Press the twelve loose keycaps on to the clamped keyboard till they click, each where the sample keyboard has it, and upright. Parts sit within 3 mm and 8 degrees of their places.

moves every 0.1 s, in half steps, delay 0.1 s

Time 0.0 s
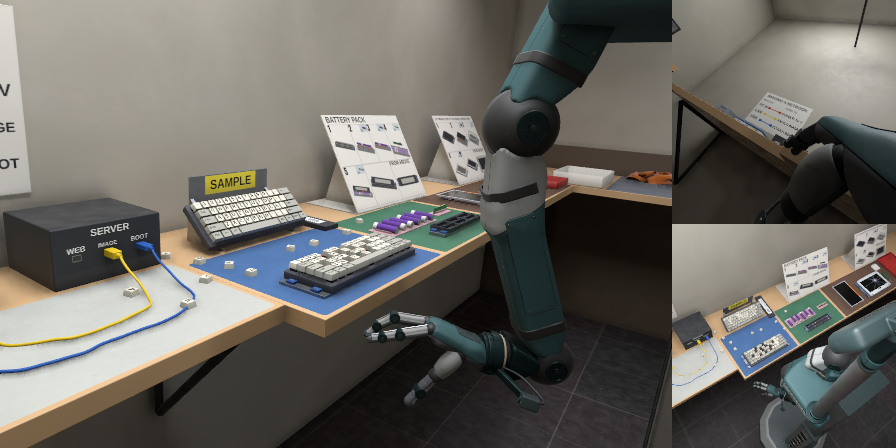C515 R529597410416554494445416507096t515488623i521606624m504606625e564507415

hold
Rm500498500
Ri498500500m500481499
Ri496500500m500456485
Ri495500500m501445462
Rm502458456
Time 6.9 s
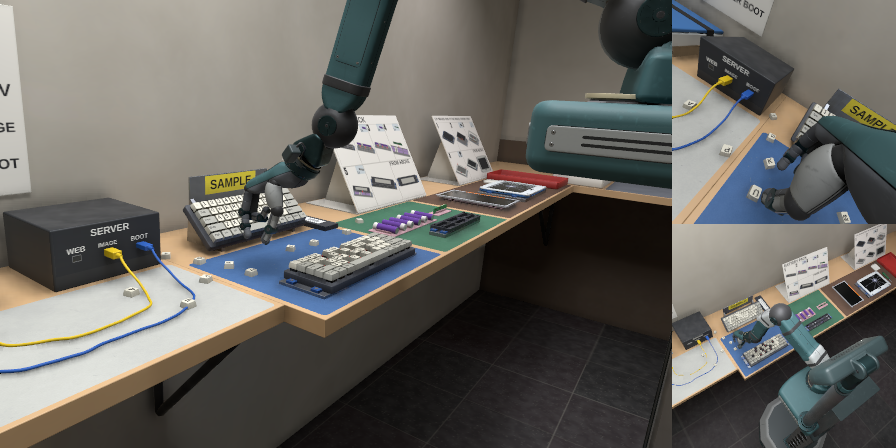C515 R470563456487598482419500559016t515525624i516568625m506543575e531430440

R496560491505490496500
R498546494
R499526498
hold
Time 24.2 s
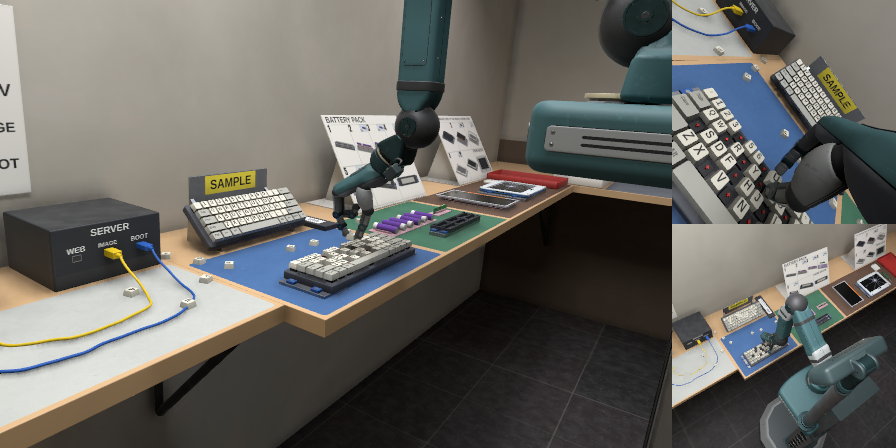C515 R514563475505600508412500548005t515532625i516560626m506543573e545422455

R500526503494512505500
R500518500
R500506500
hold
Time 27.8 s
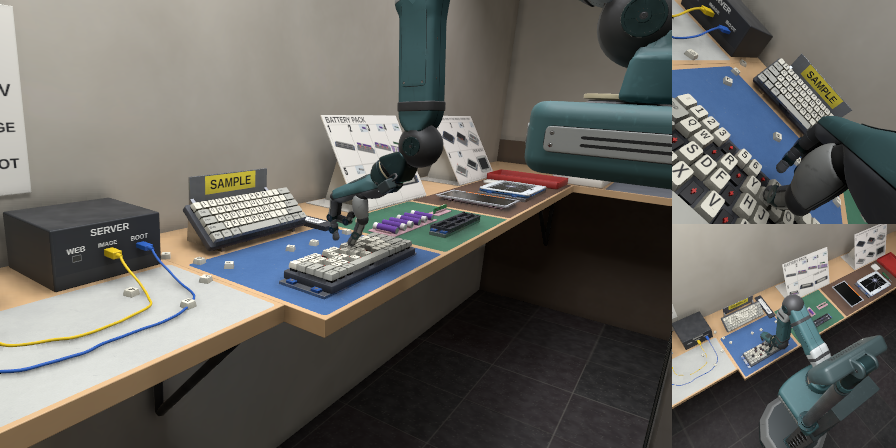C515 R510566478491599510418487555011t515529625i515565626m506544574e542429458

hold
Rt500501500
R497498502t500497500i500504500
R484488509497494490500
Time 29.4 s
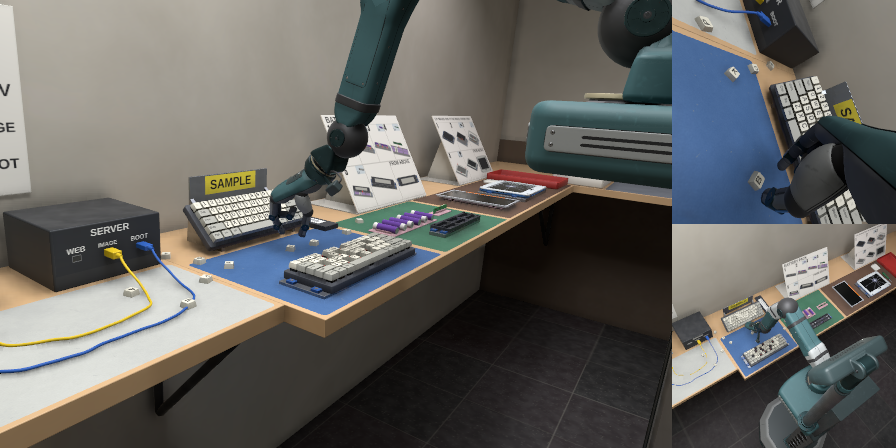C515 R483569492506595530402500519016t515525625i515568625m506544574e536436457

R500534497
R500536497
R500530500
R500516500
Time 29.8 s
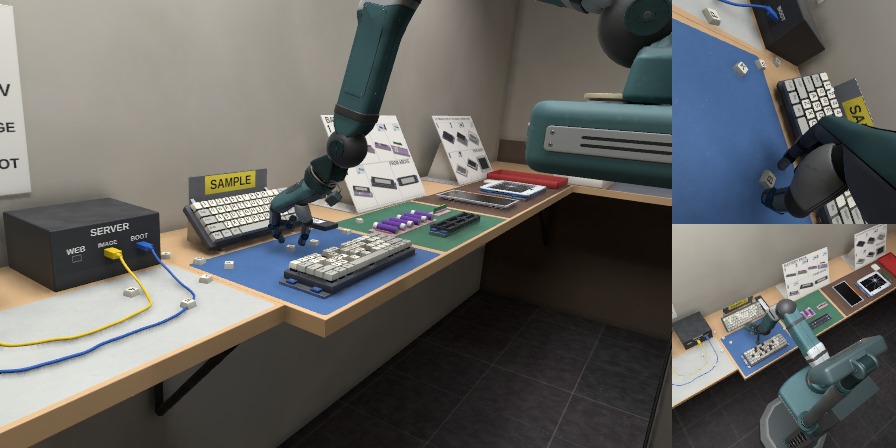C515 R483574492506595530402500519016t515525625i515568625m506544574e534440458

hold
hold
R500502500t500506499i500497500
Rt500506500
Ri500497501
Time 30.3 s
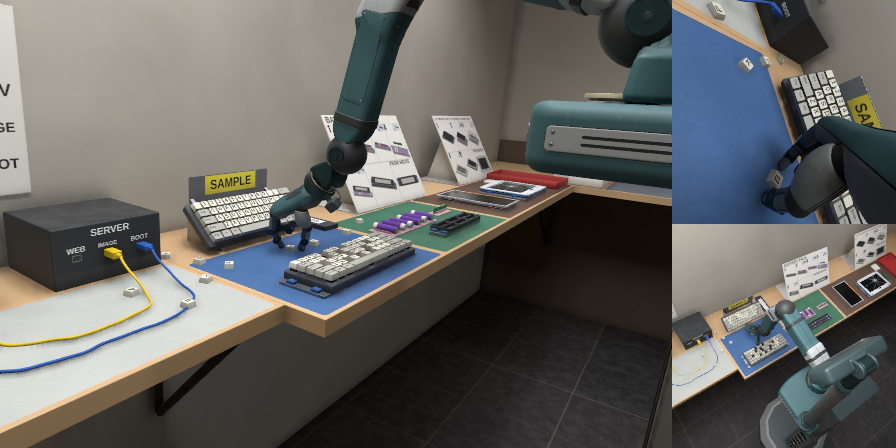C515 R483576492506595530402500519015t515525625i515568625m506544574e534442458

Rt501505500i500496500
Rt501506500i500495500
Rt500506500i500494500
R500502503491510502500t500506500i500495500
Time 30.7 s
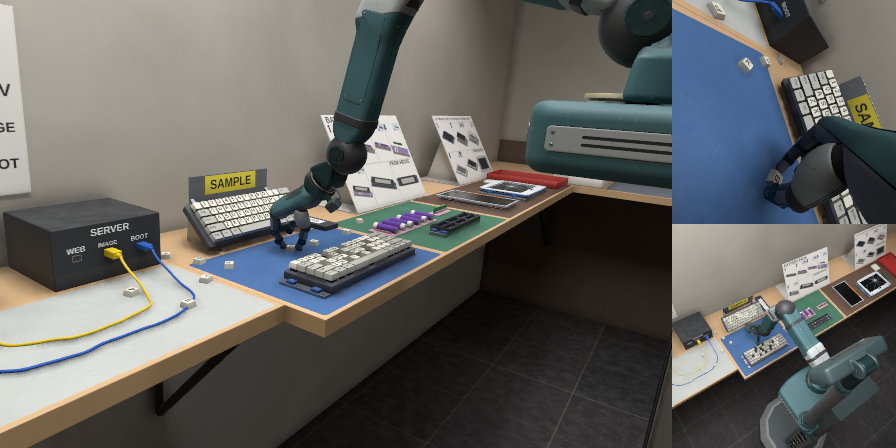C515 R483576492506595530402500519007t515531625i515563625m506544574e534442458

R501502504482524506500i500499500
R500502507473538511500t501503499i500498499m500500499
R500502507467548513500t502503499
R502502506465552517500t503502499m500500498
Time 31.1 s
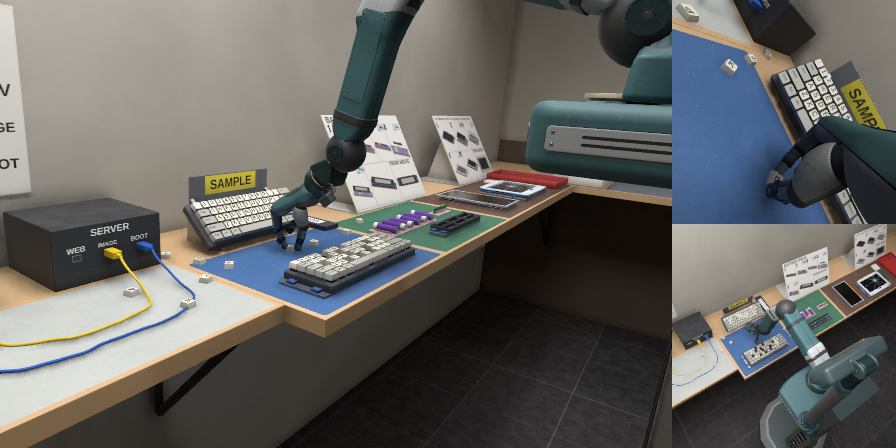C515 R483576492506598521405499530004t513534625i515561626m506544574e535442459

R505502506467554520500
R506504505469556526500
R506504505472556529500
R508504504474554532500
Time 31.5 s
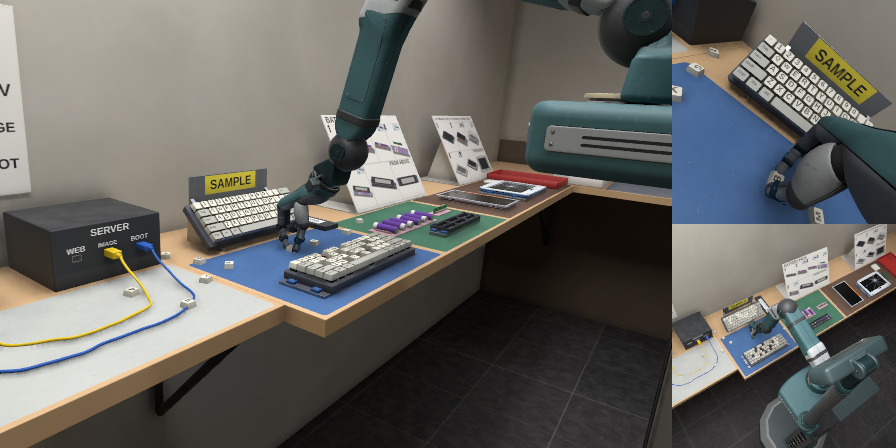C515 R483576493496600496423500564004t514534625i515561626m506544572e536442461

R510504503474552535500
R511506501478550540500
R511508501481546545500
R510510500484542548500
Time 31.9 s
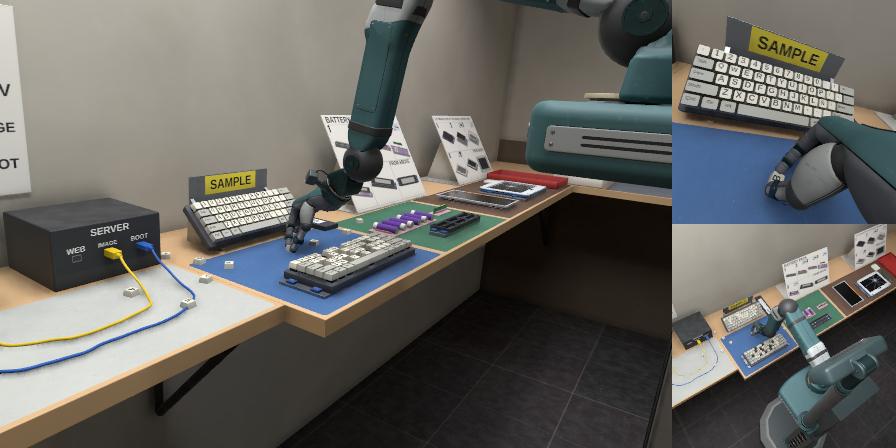C515 R484576493467593483454500589004t515534625i515561626m506544572e536445463

R509510498486536548500
R507508500490526540500
R506508501493518530500
R503506500496510518500
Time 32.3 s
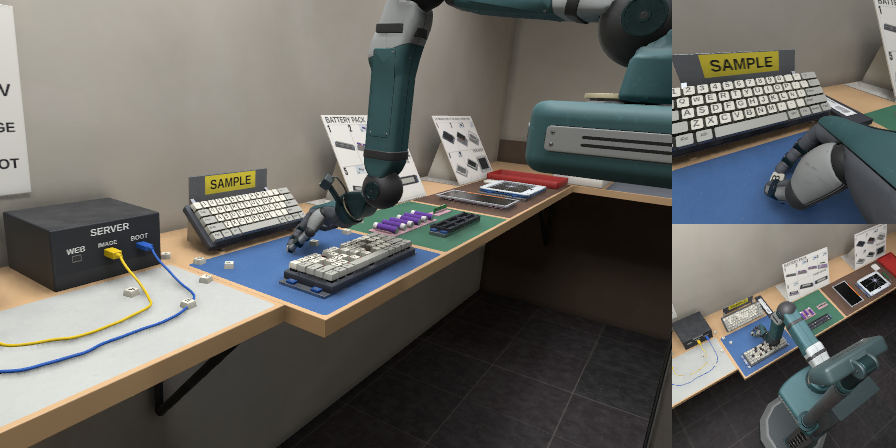C515 R484577493432573488482500598004t516534625i515561626m506544572e535453465

hold
hold
R503500500t499502499
R501500502502498499500t499501500i500499500
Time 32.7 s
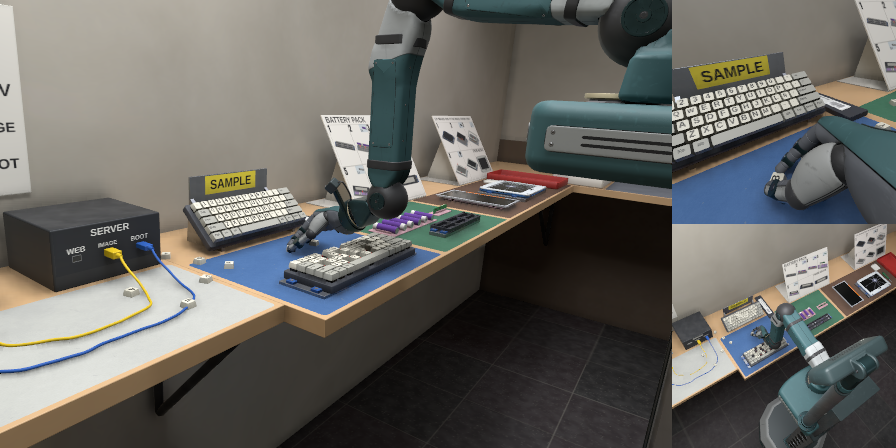C515 R484577493426567490486500599004t516534625i515561626m506544572e534456466

R498498501503492488500t500499500i500501500
R496494501505484471500t500497500i499504500
R491492502512472456500t500495500i500506500
R490492500516460445500t500491500i500508500m500500501
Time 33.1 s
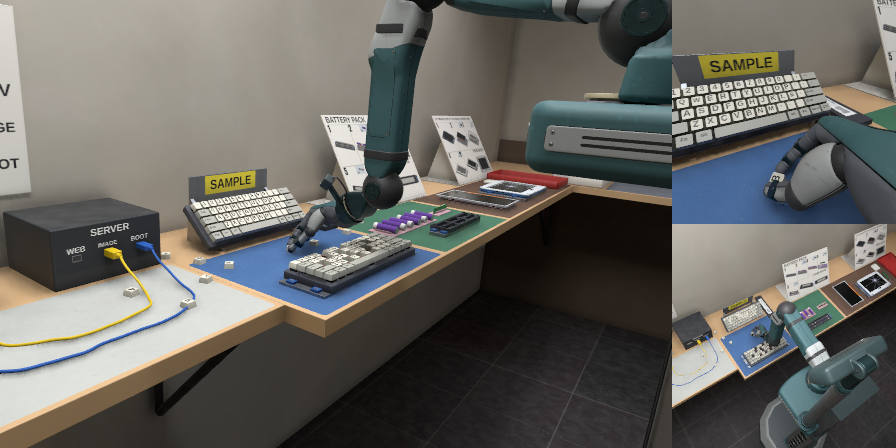C515 R484577493438577487478499598007t516532625i515563626m506544572e535452465

R490492500523448442500t499493500i500504500
R489492499529436443500m500500502
R489494496534430449500t499499500
R490496493537426456500
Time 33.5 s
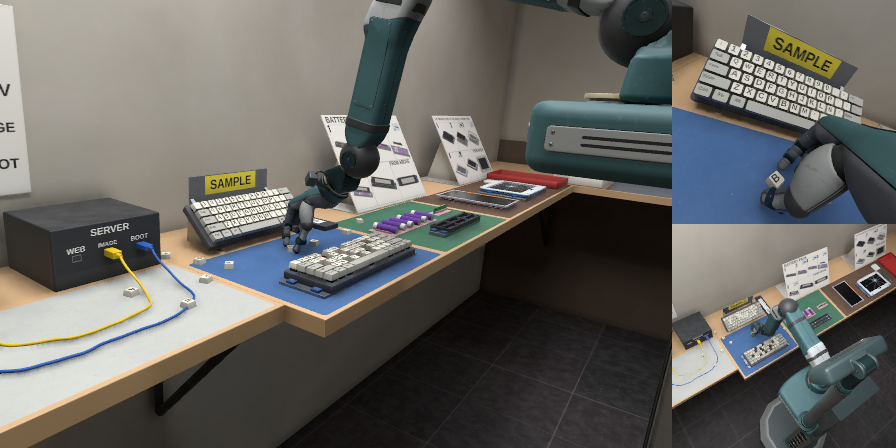C515 R484576493481597487440499580017t516525625i515568626m506544574e536443462

R491498492542426466500
R494500489545424470500
R497502490551426478500
R500504487556430485500
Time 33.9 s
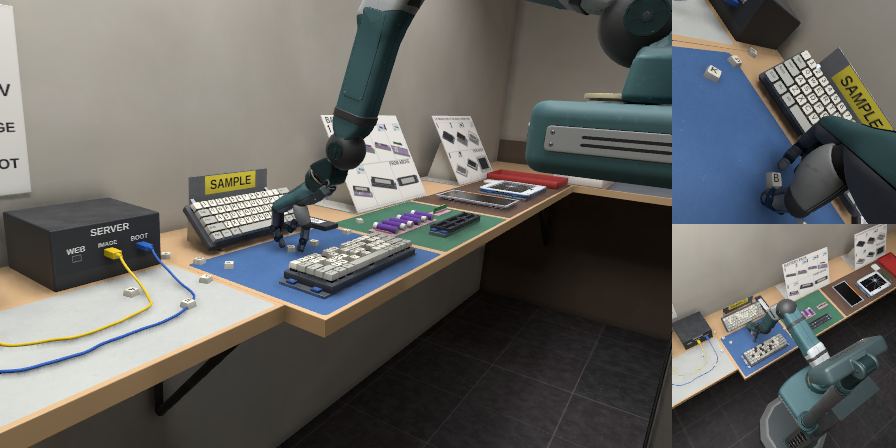C515 R483576492505598517406499535016t515525625i515568626m506544574e535441459

R503508488556438490500
R503508490549450495500
R502506493540466500500
R504506495528478501500
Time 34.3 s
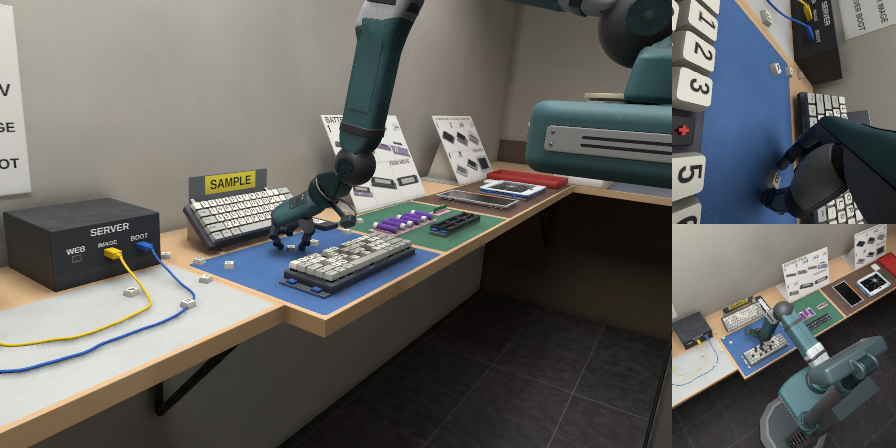C515 R483577491496584554400500493016t515525625i515568626m506544574e532444457

R502504496514490502500
hold
R500500500500500500500
hold
Rt501507500i500494500
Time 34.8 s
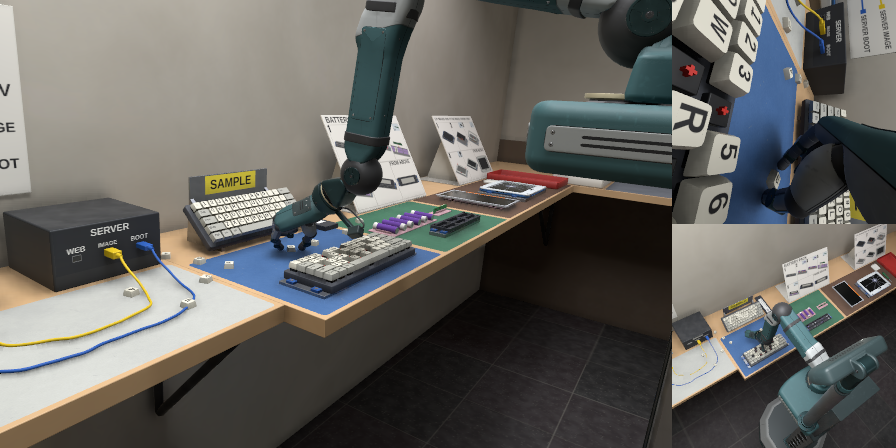C515 R483577491491579561401500486016t515525625i515568626m506544574e531446457

R502502499504498502500
R504502499508496501500i500494500
R502502499506496501500t500506500i500494500
R500500500t500506500i500494500
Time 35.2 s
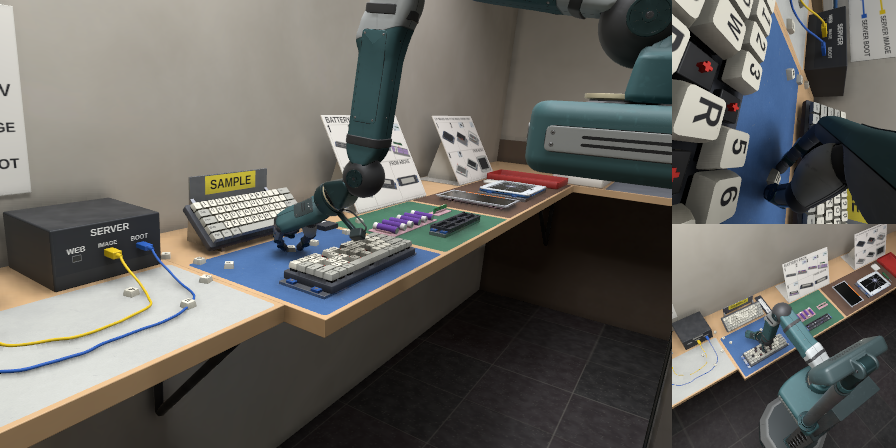C515 R484577491490577563401500484007t515531625i515562626m506544574e531447457

R500500500t501506500i501493500
Rt501503499i501496499
Rm500500499
R500502500497502500500m500500498
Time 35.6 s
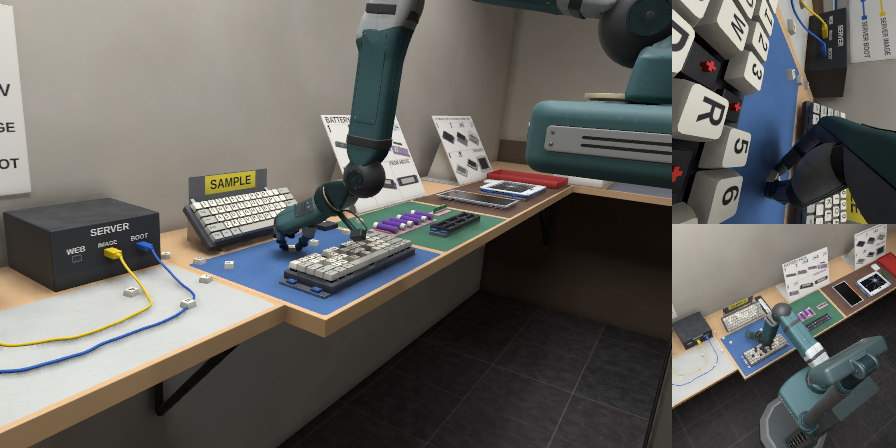C515 R484577491489576564401500484004t515533625i516560627m506544574e531447457

R500500503488508497500
R498500504475518497500
R498500507463530498500
R496500508457538500500
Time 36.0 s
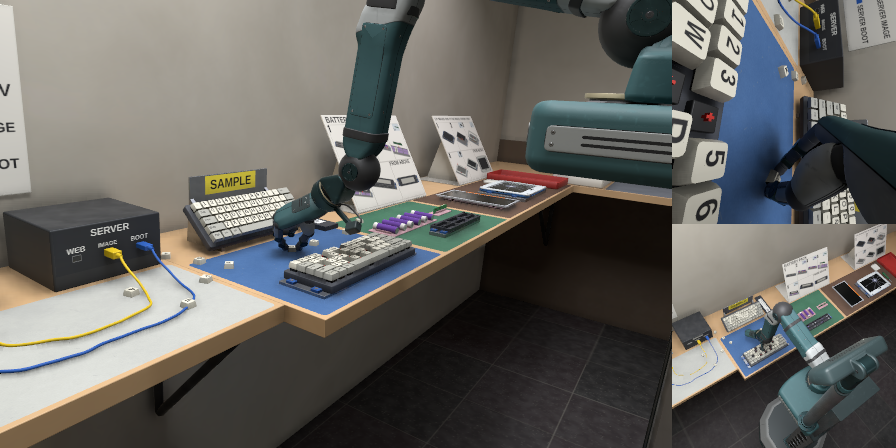C515 R484577491496584554400499493004t515533625i516560626m506544572e532445457

R497500510454544502500
R499500508455550507500
R502502509457552510500
R502502509463552514500
